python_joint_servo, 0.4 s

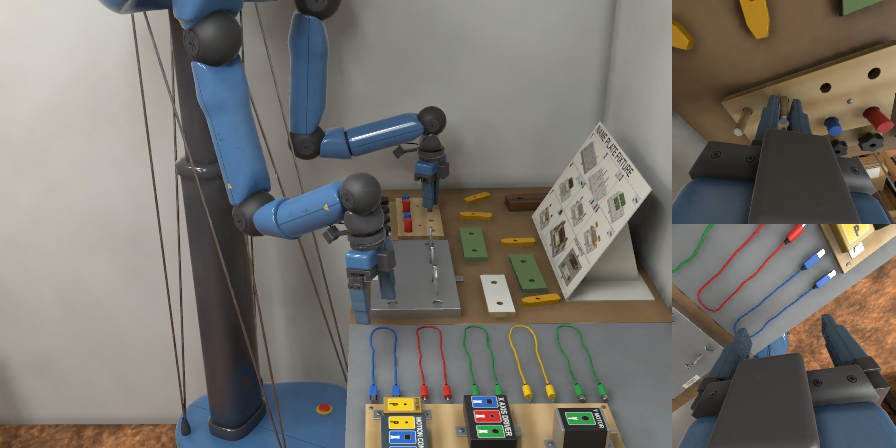R joints 16 8 112 0 -112 -14, 475 -330 139, 13 -4 -99, -4 -100 4, 94. L joints 26 -13 117 0 -105 -31, 327 336 46, 0 1 -100, -9 -100 -1, 17. Torso joints 773. Base. Camera 1046 -1546 964, -42 79 -44, 89 46 -3
right.servo_j([0.280, 0.138, 1.957, -0.002, -1.954, -0.242])
right.gripper.move(0.094)
left.servo_j([0.451, -0.220, 2.047, -0.005, -1.824, -0.540])
left.gripper.move(0.017)
torso.move(0.773)
base.move(0.000, 0.000, 0.000)

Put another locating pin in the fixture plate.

left.servo_j([0.451, -0.218, 2.057, -0.005, -1.835, -0.540])
left.gripper.move(0.000)
